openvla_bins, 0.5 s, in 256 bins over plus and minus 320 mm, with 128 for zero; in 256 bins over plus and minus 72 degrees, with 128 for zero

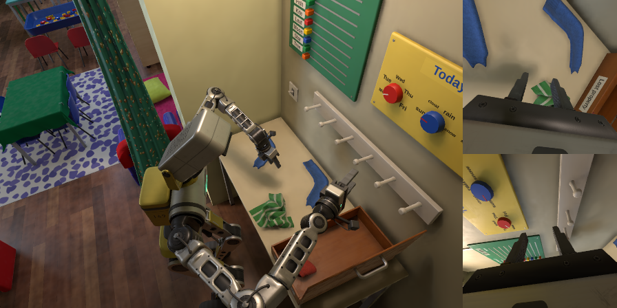R 383 79 908, 70 -59 40, 17 68 71, 51. L 216 48 1427, 48 63 62, 54 34 -77, 46. Base. Camera 1284, -12 -65 -75

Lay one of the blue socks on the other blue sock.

128 128 128 128 128 128 118 121 90 172 144 135 137 113 128 128 128
